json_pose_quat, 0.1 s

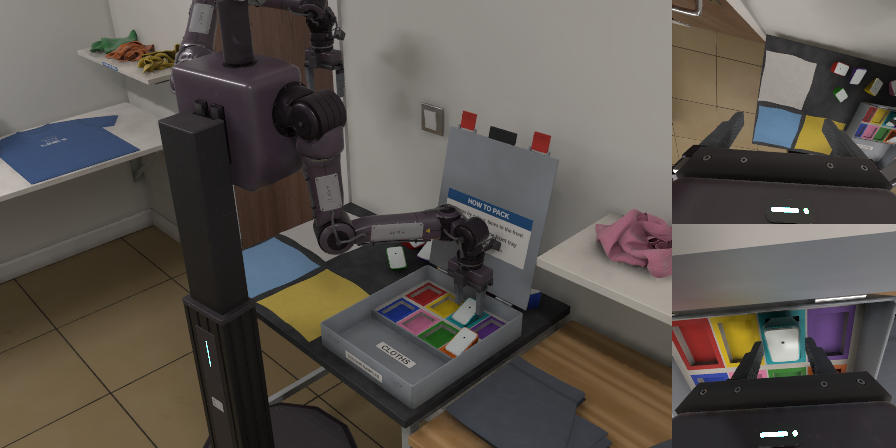R 326 -469 64, 1 0 -100, -13 -99 0, 58. L 491 160 478, 0 0 -100, 0 -100 0, 110. Base. Camera -971 -1297 1137, 62 62 -48, 68 -73 -6
{"right": {"position": [0.326, -0.469, 0.064], "rotation": [0.001, -0.998, 0.064, -0.003], "gripper": 0.058}, "left": {"position": [0.491, 0.160, 0.478], "rotation": [0.000, -1.000, 0.000, 0.001], "gripper": 0.110}, "base": [0.000, 0.000, 0.000]}

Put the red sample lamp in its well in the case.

{"right": {"position": [0.326, -0.457, 0.093], "rotation": [0.000, -0.999, 0.048, -0.002], "gripper": 0.061}, "left": {"position": [0.491, 0.159, 0.478], "rotation": [0.000, -1.000, 0.000, 0.000]}}
